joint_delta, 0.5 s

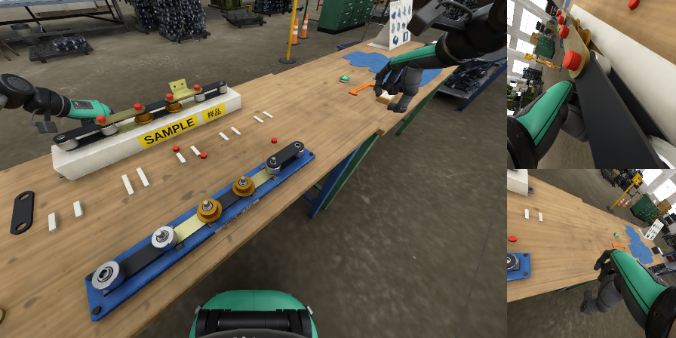R joints 72 66 -37 111 66 -88 33, 542 -309 177, 1 0 -100, 100 0 1, 29, tips 16 16 107, 16 78 108, 6 43 74, -10 40 66, -21 39 59. L joints 85 64 -75 57 110 -56 -72, 636 493 18, 23 20 -95, -65 76 1, 58, tips 15 3 124, 15 -97 125, 6 -43 74, -10 -40 66, -21 -39 59. Torso joints 198. Base. Head 0 40. Camera 162 0 390, 64 0 -77, 0 -100 0

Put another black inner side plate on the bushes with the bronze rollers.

R500500500500500500500501t500500500i500500500m500500500r500500500l500500500 L456589535518556470422499t500500501i500500500m500500500r500500500l500500500 B500500500
